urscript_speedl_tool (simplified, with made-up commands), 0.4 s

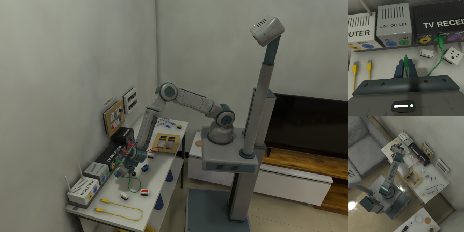R -305 892 870, -59 79 18, 29 0 96, 11. Camera 961, 1 51 86, 100 -1 0

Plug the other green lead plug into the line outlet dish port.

speedl(in_tool([0.024, -0.003, 0.043, 0.03, 0.01, -0.02]), a=5)
rq_move(254)
